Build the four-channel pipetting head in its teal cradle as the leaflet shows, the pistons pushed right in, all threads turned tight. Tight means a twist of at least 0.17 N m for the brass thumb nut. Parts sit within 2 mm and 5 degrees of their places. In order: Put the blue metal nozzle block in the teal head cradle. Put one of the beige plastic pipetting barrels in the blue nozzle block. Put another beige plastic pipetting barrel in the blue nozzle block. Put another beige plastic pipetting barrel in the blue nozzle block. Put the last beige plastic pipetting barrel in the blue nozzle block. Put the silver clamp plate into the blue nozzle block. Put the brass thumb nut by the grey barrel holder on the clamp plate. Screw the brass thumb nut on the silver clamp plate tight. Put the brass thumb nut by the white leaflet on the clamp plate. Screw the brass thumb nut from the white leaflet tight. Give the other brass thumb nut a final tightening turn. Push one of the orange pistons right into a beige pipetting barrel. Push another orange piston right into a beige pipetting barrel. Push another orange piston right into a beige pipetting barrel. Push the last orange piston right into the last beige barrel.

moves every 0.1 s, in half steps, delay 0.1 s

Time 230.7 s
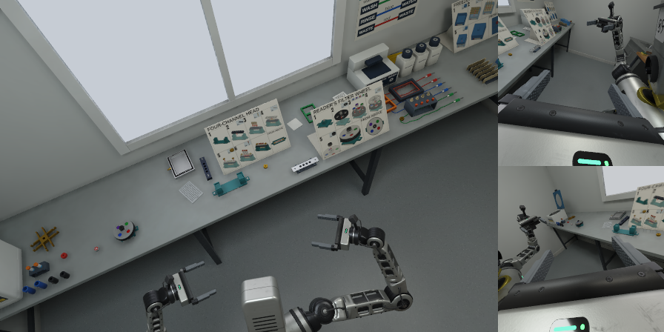C557 R520818375405516527529512595110e594865321 L417825336587525543545497411110e356876283

hold
R500496500 L500496500
R500490500e500490500 L500490500e500490500
R500480500e500478498 L500480500e500480500
R500470500e500468498 L500468500e500468498
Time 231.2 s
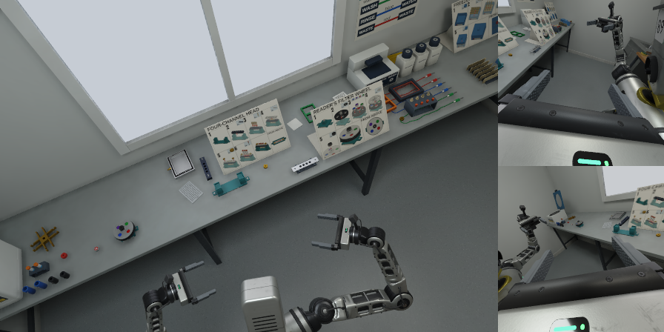C557 R520816375405516527529512595110e594865321 L417823336587525543545497411110e356875283

R500460500e500460500 L500460500e500460500
R500452500e499454504 L500452500e500454502
R500446500e500452508 L500446500e501448504
R500448500e499452504 L500448500e500450502
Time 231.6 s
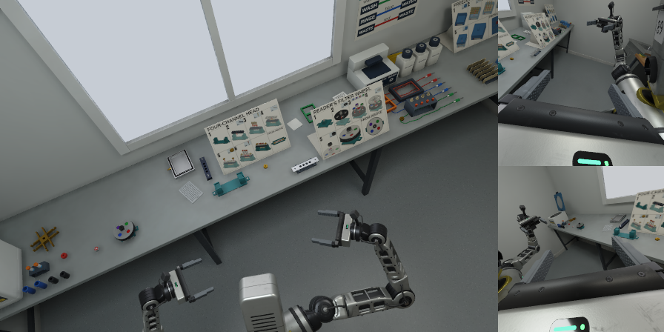C557 R520808375405516527529512595110e594856322 L417815336587525543545497411110e356866283

R500452500e500454500 L500454500e500454500
R500456500e500456498 L500456500e500456498
R500454500e500454500 L500454500e500454500
R500454500e500454500 L500454500e500454500
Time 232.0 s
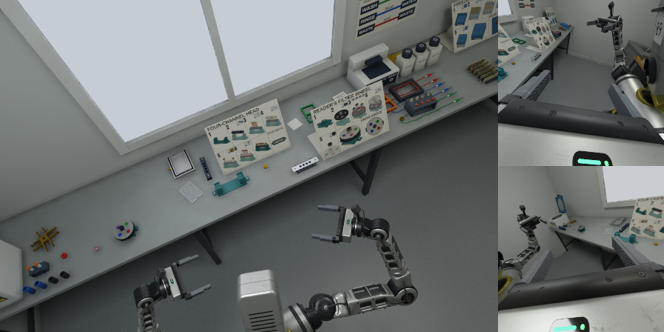C557 R519796375405516527529512595110e594846322 L417803336587525543545497411110e356856284

R500454500e500454500 L500454500e500454500
R500456500e500456498 L500456500e500456500
R500456500e500456498 L500456500e500456500
R500456500e500456498 L500458500e500456500
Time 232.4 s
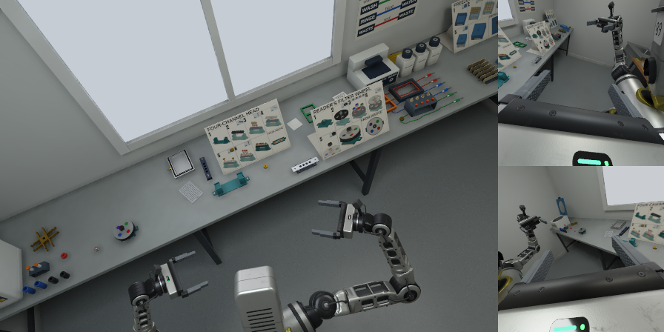C557 R520786375405516527529512595110e594836322 L417793336587525543545497411110e356846284

R500458500e500456498 L500458500e500458498
R500456500e500456498 L500456500e500456500
R500456500e500456500 L500454500e500456500
R500454500e500456500 L500454500e500454500
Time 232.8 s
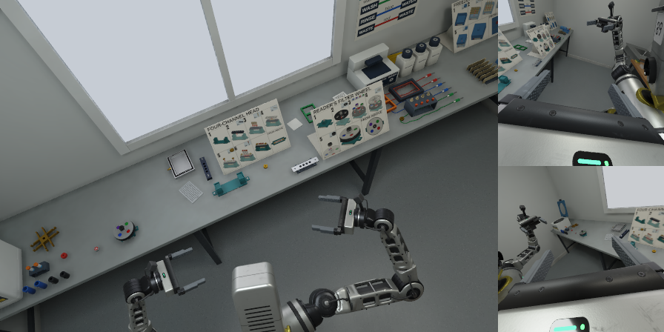C557 R520777375405516527529512595110e594827322 L417783336587525543545497411110e356836284

R500456500e500456500 L500456500e500456498
R500456500e500454498 L500456500e500456498
R500460500e501456494 L500460500e500460498
R500468500e502462491 L500468500e499466496
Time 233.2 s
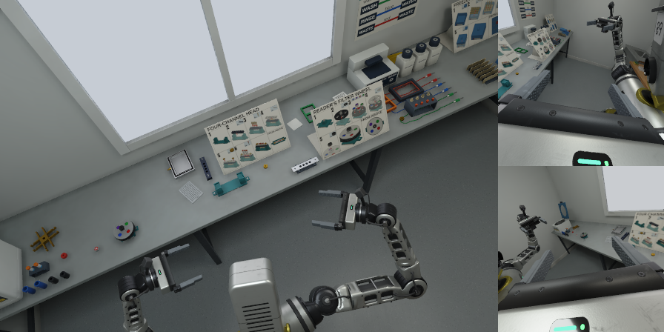C557 R520768375405516527529512595110e594817322 L417775336587525543545497411110e356826284

R500478500e501474494 L500478500e499476496
R500488500e500484498 L500488500
hold
hold
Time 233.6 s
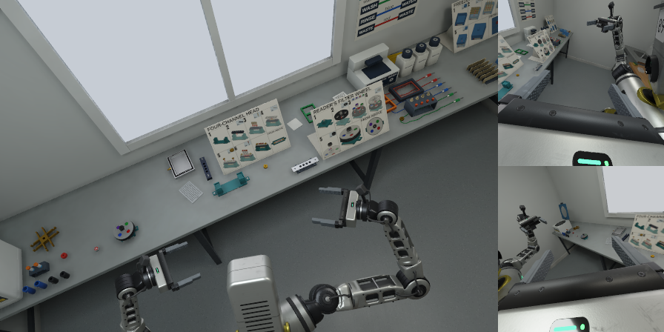C557 R520763375405516527529512595110e594811321 L417770336587525543546497411110e356821283

hold
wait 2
R496504503500500498500
R487516507496500491500
R474530513492502483500
